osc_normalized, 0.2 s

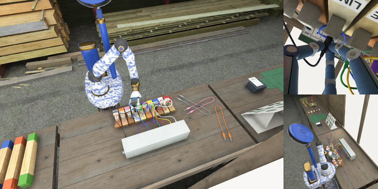R 345 250 98, 84 -23 -49, 26 97 -1, 5, tips 0 -22 145, 6 0 147, -2 0 145. Base. Camera 1000 113 1092, -61 18 -77, 31 95 -3

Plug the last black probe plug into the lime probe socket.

[-0.002, 0.000, 0.005, 0.000, 0.000, 0.000, 0.45, 0.000, 0.000, 0.000, 0.000, 0.000, 0.000, 0.000, 0.000, 0.000, 0.000, 0.000, 0.000]
